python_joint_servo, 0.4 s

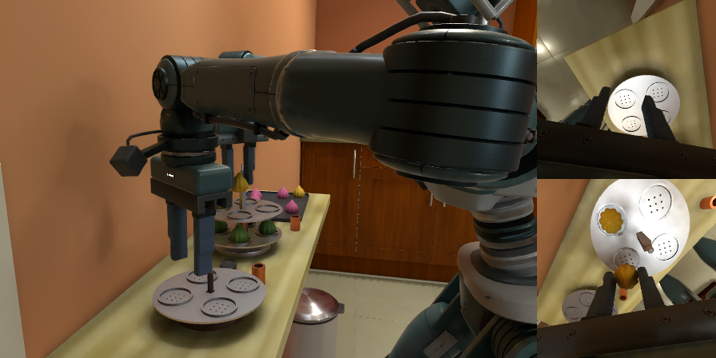R joints 103 5 -94 82 -76 90 -63, 440 53 1017, -1 0 -100, -65 -76 1, 32. L joints 107 75 -102 112 -85 91 -87, 401 357 985, 2 -1 -100, 83 -56 2, 46. Torso joints 378. Base. Camera 188 800 1188, 24 -95 -21, -97 -25 1
right.servo_j([1.803, 0.081, -1.637, 1.424, -1.326, 1.562, -1.105])
right.gripper.move(0.032)
left.servo_j([1.867, 1.307, -1.781, 1.962, -1.478, 1.593, -1.516])
left.gripper.move(0.046)
torso.move(0.378)
base.move(0.000, 0.000, 0.000)

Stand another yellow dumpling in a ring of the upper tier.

right.servo_j([1.757, 0.080, -1.707, 1.446, -1.362, 1.479, -1.097])
left.servo_j([1.868, 1.307, -1.780, 1.963, -1.477, 1.594, -1.516])
